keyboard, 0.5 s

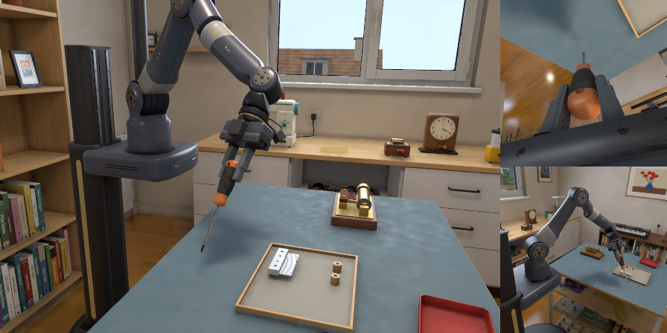R -37 230 799, -33 82 -46, 76 -5 -65, 31. Base. Camera 422, 0 26 97, 100 -2 0

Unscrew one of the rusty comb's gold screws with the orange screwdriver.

> d91 r52 w71 i3 e14 l12 x9
